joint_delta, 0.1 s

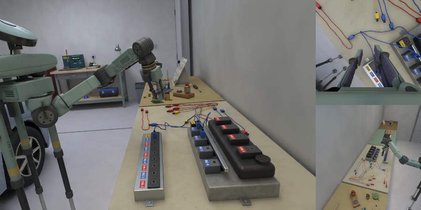R joints -52 113 73 78 89 114 -98, 776 159 205, 10 31 -95, 95 -31 0, 31. Torso joints 591. Base. Camera 1068 -760 447, -29 91 -29, 96 28 -8

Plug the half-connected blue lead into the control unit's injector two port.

R438494498495431494468500 B500500500
